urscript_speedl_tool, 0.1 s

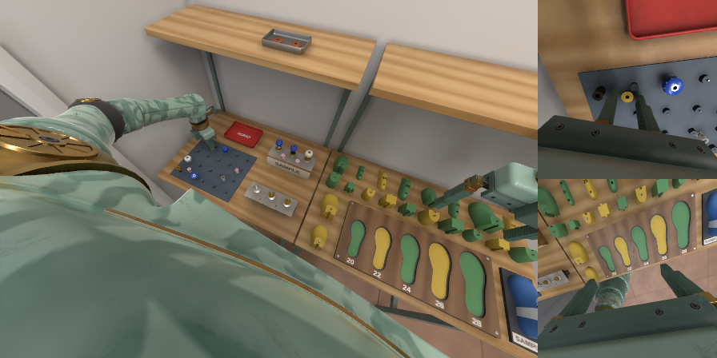R 402 338 113, 0 100 0, 84 0 -54, 110. L -263 612 535, 0 100 0, 69 0 -72, 31. Base. Head 32 59. Camera 631, 0 86 51, 100 0 0

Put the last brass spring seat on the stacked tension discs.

speedl(in_tool([0.000, 0.000, 0.000, 0.00, 0.00, 0.00]), a=5) # right
rq_move(0) # right
speedl(in_tool([0.001, -0.001, 0.015, 0.00, 0.00, 0.00]), a=5) # left
rq_move(184) # left
set_base([0.000, 0.000, 0.00])
set_head([0.00, 0.00])
